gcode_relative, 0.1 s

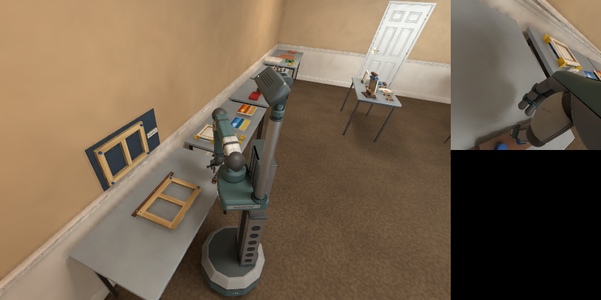R 168 -398 82, 1 0 -100, 22 -98 0, 27, tips 15 26 124, 22 68 125, 4 68 125. Base. Camera 206 870 1268, -8 -79 -61, -100 7 4

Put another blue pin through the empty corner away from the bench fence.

G91 G1 X-7.3 Y0.1 Z-8.6 A0.3 B-0.2 C-1.3 S21.2
M100 (thumb) 0.0 3.9 0.0
M100 (index) 0.0 -4.1 0.0
M100 (middle) 0.0 -5.0 0.0
